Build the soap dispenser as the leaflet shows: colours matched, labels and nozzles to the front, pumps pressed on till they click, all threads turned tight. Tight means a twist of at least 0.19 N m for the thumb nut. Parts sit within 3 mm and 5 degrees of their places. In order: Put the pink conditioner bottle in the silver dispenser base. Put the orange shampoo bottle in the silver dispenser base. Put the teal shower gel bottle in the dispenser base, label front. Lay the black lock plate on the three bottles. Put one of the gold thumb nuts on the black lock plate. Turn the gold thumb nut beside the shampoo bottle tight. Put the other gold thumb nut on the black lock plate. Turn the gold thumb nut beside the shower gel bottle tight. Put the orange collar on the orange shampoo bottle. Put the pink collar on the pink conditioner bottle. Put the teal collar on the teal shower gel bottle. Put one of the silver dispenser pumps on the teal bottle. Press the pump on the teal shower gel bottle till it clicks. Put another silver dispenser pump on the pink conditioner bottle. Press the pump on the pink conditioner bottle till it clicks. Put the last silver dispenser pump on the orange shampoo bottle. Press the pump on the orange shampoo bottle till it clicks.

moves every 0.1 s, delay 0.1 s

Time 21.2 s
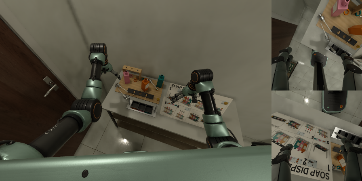C555 R576652333500600500400500494126t500425646i512574647m488574647e585620258 L446643368502600499599499516126t500575645i512426647m488426647e446601291

L445514487500496501500
L460508489500497501500
L477504493500498501500
L490501497
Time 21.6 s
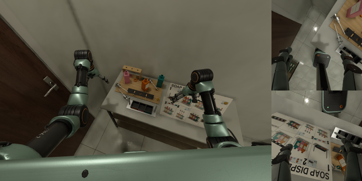C555 R576652333500600500400500494126t500425646i512574647m488574647e586620259 L426649364500600500598500521126t500575645i512426647m488426647e432606286

hold
hold
L500499498
R499499497t500504500i500496500m500496500 L499499498501499500500t500496500i500504500m500504500
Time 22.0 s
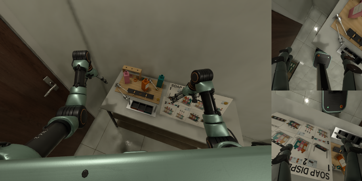C555 R576652333500600500400500494126t500425646i512574647m488574647e585620259 L424649364500600500598500522126t500575645i512426647m488426647e430606286

R498501491500504500500t500512500i500488500m500488500 L496499498501495500500t500488500i500512500m500512500
R497504483500509500500 L493498499500490500500t500488500i500512500m500512500
R495509469500516500500t500510499i500489499m500489499 L487497499500482500500t500490500i500511500m500511500
R493514456500523500500t500507499i500490499m500490499 L484497499500475500500t500493500i500511500m500511500
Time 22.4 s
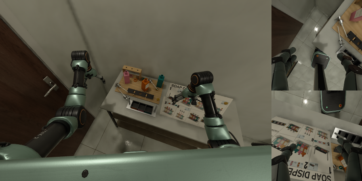C555 R575654329500600500400500503109t500436646i512562647m488562647e586621256 L422649364500600500595500531109t500564646i512438647m488438647e429607285

R491517447500529500500t500506500i500489500m500489500 L485497498500478500500t500494500i500511500m500511500
R490518443500531500500t500506500i500488500m500488500 L489497498500484500500t500494500i500511500m500511500
R490518442500532500500t500506500i500494500m500494500 Lt500494500i500510500m500510500
R490519442500532500500t500508500i500495500m500495500 Lt500493500i500504500m500504500
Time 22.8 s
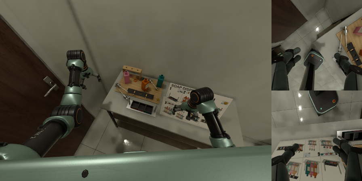C555 R572661308500600500409500542089t500444646i512549647m488549647e591621236 L417648364500600500583500556089t500556646i512450647m488450647e426606286

R490519445500531500500t500508500i500497500m500497500 Lt500492500i500504500m500504500
R490518446500530501500t500500501i500496500m500496500 Lt500501500
R490518446500530501500t500509501i500488500m500488500 Lt500492500i500510499m500510499
R491517447500529500500t500503500i500499500m500499500 Lt500497500i500501500m500501500
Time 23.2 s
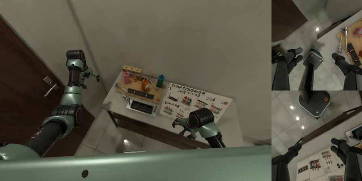C555 R568669286500600500435500576079t500449646i512545646m488545646e591616212 L417648364500600500583500556079t500551646i512455647m488455647e425605286

R491517447500529500500t500506499i500497500m500497500 Lt500498499
R490517448500528500500t500499499i500505500m500505500 Lt500499499
R491516450500527500500
R492514455500525500500
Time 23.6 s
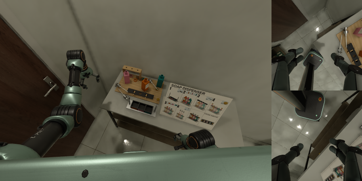C555 R564676265500600500471500596072t500454645i512543647m488543647e585607191 L417648364500600500583500556074t500547645i512456647m488456647e425605286

R494510466500518500500
R496507478500512500500
R499503490
R500501496
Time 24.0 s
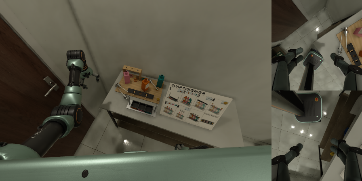C555 R562680253500600500494500600075t500453645i512545647m488545647e577599179 L417648364500600500583500556073t500546645i512456647m488456647e426605287

R500500499500500500500
L500499499
hold
hold
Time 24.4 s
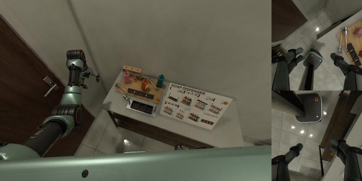C555 R562680252500600500495500600075t500453645i512545647m488545647e576598178 L417648364500600500583500556073t500546645i512456647m488456647e425605287

hold
R501499499 L500498498
hold
hold
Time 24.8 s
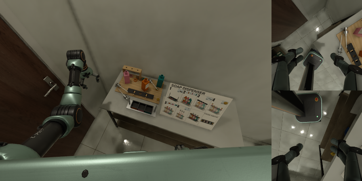C555 R562680253500600500494500600075t500453645i512545647m488545647e576598178 L417648364500600500583500556073t500546645i512456647m488456647e426605287

L500499498
hold
hold
B503501496
B511503484
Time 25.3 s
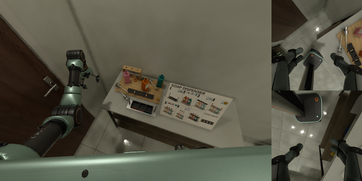C555 R562680252500600500494500600075t500453645i512545647m488545647e577598178 L417648364500600500583500556073t500546645i512456647m488456647e425606286

B524505467
L500501503500499500500 B536507452
R499500504 B545509439
L499503506 B551510431
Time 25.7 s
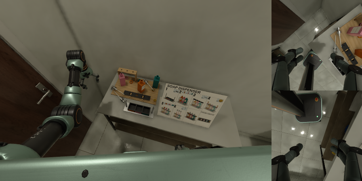C555 R562680254500600501494499600075t500453645i512545647m488545647e576598181 L417647365500600501582500557073t500546645i512456647m488456647e425606289

B552510428
B551509431
B545508438
B536507450
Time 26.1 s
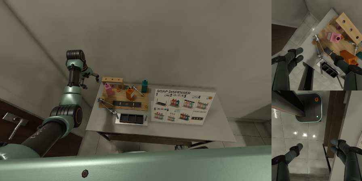C555 R563680252501600500494500600075t500453645i512545647m488545647e578598177 L417648363500600500582500557073t500546645i512456647m488456647e426605285

B525505464
B511502483
hold
hold
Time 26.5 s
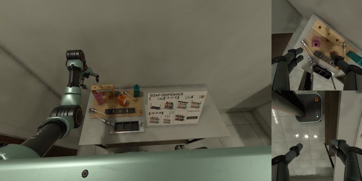C556 R562680251500600500494500600075t500453645i512545647m488545647e577597175 L417648362500600500582500557073t500546645i512456647m488456647e425606284

hold
hold
hold
hold
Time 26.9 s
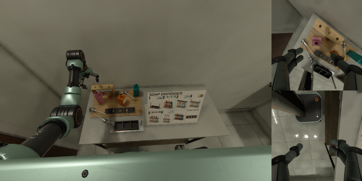C555 R562680253500600500494500600075t500453645i512545647m488545647e576598179 L417648364500600500582500557073t500546645i512456647m488456647e425606287

hold
hold
hold
hold
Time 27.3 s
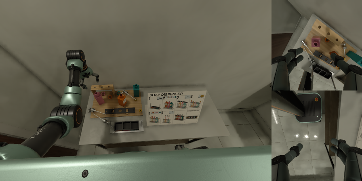C555 R562680252500600500494500600075t500453645i512545647m488545647e577598177 L417648364500600500582500557073t500546645i512456647m488456647e425606286

L499511498
L497521498
L497519498
hold
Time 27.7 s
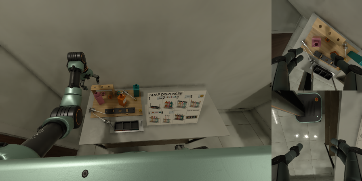C555 R562680252500600500494500600075t500453645i512545647m488545647e576598178 L416652363500600500582500557073t500546645i512456647m488456647e425606286

hold
hold
hold
hold
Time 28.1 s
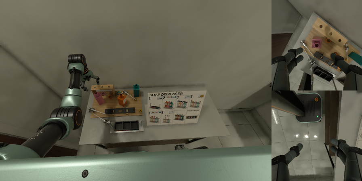C555 R562680252500600500494500600075t500453645i512545647m488545647e577598178 L416654363500600500582500557073t500546645i512456647m488456647e425607285

L501499500
hold
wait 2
R500500499
R500504499e500505500 L500504498e500505500
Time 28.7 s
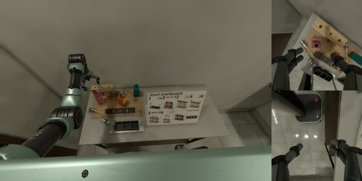C555 R562680252500600500494500600075t500453645i512545647m488545647e577598178 L416654364500600500582500557073t500546645i512456647m488456647e425607285

R500512499e500513500 L500512499e500513500
R500521499e500521501 L500520499e500520500
R500526499e498525501 L500525499e500523500
R500527500e498525501 L500527499e500523500
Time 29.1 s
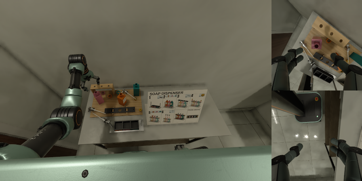C555 R562680252500600500494500600075t500453645i512545647m488545647e576598178 L416654364500600500582500557073t500546645i512456647m488456647e425607285

R500524499e499523501 L500524499e500522500
R500520499e500521500 L500519499e500521500
R500516498e502520499 L500515499e500521501
Re503514499 Le500514501
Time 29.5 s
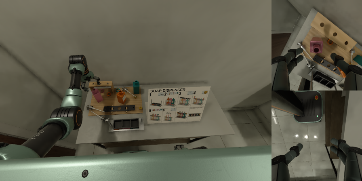C555 R562682252500600500494500600075t500453645i512545647m488545647e576598178 L416656363500600500582500557073t500546645i512456647m488456647e425607285

hold
hold
hold
hold
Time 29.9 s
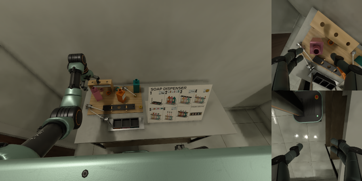C555 R562680252500600500494500600075t500453645i512545647m488545647e577598178 L416653364500600500582500557073t500546645i512456647m488456647e425607285

hold
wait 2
L500500499500504500500
L500500499500509500500
R500500499 L500499499500518500500
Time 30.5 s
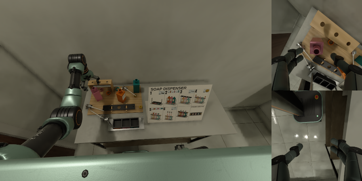C555 R562680252500600500494500600075t500453645i512545647m488545647e576598178 L416654363500600500583500555073t500546645i512456647m488456647e425607285

L500499499500525500500
L500499499500531500500
L500500499500534500500
L500500499500535500500
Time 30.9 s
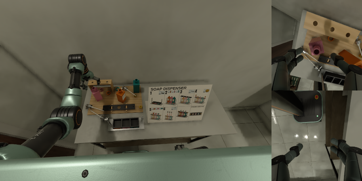C555 R562680252500600500494500600075t500453645i512545647m488545647e576598178 L416654363500600500597500526073t500546645i512456647m488456647e425607285

L500500498500535500500
L500500498500535500500
L500500498500535500500
L500499499500535499500
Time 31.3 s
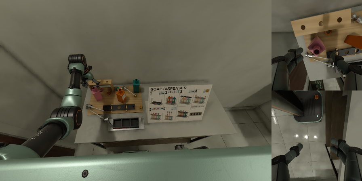C555 R562680252500600500494500600075t500453645i512545647m488545647e576598178 L416654363500600500597500476073t500546645i512456647m488456647e425607285

L500499499500535499500
L500499499501532500500
L500500499501529500500
L500500499500522500500
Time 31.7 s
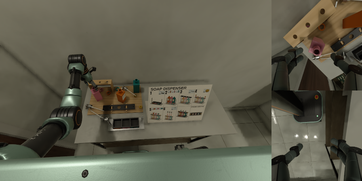C555 R562680252500600500494500600075t500453645i512545647m488545647e576598178 L416654363500600500575500434073t500546645i512456647m488456647e425607285

L500499499500515500500
hold
L500499499
L500499499500500500500
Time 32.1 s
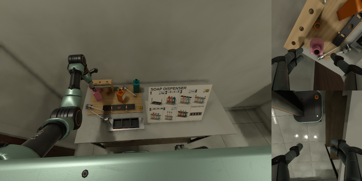C555 R562680252500600500494500600075t500453645i512545647m488545647e576598178 L416655363500600500557500418073t500546645i512456647m488456647e425607285

hold
hold
L500502498t500491501i500508500m500508500
L501505498500501500500t500487501i500512500m500512500
L501510497t500488500i500512500m500512500
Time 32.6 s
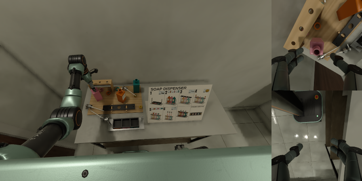C555 R562680252500600500494500600075t500453645i512545647m488545647e576598178 L416655363500600500557500418067t500542646i512459647m488459647e425607285

L502513497t500499500i500501500m500501500
L501514497t500492498i500506499m500506499
L501512498t500496500i500504500m500504500
L500509499t500492499i500506499m500506499
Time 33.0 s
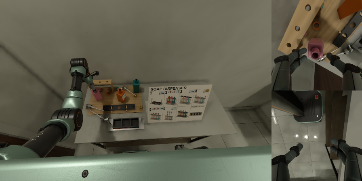C555 R562680252500600500494500600075t500453645i512545647m488545647e576598178 L417661362500600500557500418049t500533645i512467647m488467647e426608284

L500505499t500485496i500513497m500513497
Lt500496499i500503499m500503499
L500500499t500504501i500499501m500499501
Lt500501503i500500502m500500502
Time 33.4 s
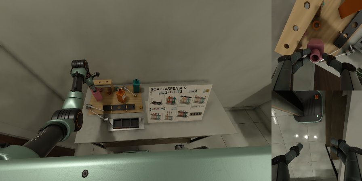C555 R562680252500600500494500600075t500453645i512545647m488545647e576598178 L417663362500600500557500418030t500523643i512476645m488476645e426608283

Li500503501m500503501
hold
Lt500494500i500505500m500505500
Lt500494500i500505500m500505500
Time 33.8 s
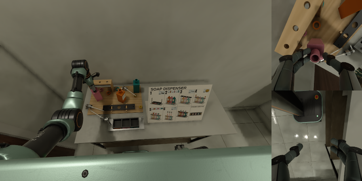C555 R562680252500600500494500600075t500453645i512545647m488545647e576598178 L417663362500600500557500418029t500523646i512477647m488477647e426608283

Lt500494500i500505500m500505500
Lt500494500i500505500m500505500
Lt500494500i500505500m500505500
Lt500499500i500505500m500500499
Lt500491496i500506498m500507498
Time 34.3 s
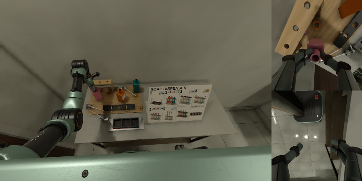C555 R562680252500600500494500600075t500453645i512545647m488545647e576598178 L417663363500600500557500418018t500517646i512482647m488481647e426608283

Lt500482492i500512495m500513495
Lt500481491i500513495m500514495
Lt500484492i500512495
Lt500484492i500512495m500514495
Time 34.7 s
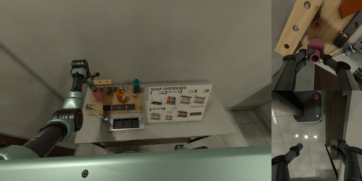C555 R562680252500600500494500600075t500453645i512545647m488545647e576598178 L417663362500600500557500418015t500515645i512483647m488482646e426608283

Lt500484493
hold
hold
L500493499
L500486499
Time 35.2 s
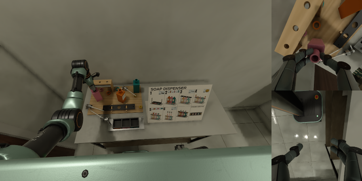C555 R562680252500600500494500600075t500453645i512545647m488545647e576598178 L417663362500600500557500418015t500514645i512484646m488482646e426608283

L499474497501500501500
L499465494502500501500
L500462486507500501500
L501466479512501502500t500482492i500514495m500516494
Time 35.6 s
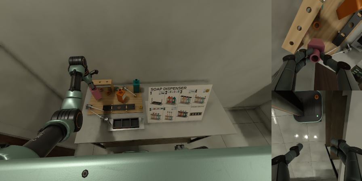C555 R562680252500600500494500600075t500453645i512545647m488545647e576598177 L416654361499600502557502418015t500514645i512484646m488482646e425609282

L500467476514501502500t500480491i500516494m500518494
L496464485514500502500t500478489i500517493m500519492
L493461497513500502500
L498461512511500502500
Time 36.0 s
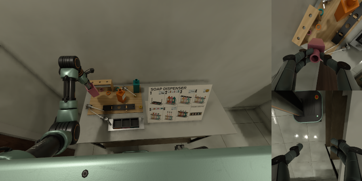C555 R562680252500600500494500600075t500453645i512545647m488545647e576598178 L416640355497598520556518419014t500514645i512484646m488482646e422616272

L504463520508500501500t500481491i500515494m500517494
L507470518506500500500t500484493i500512495m500514495
L505480511
L502490503502500501500
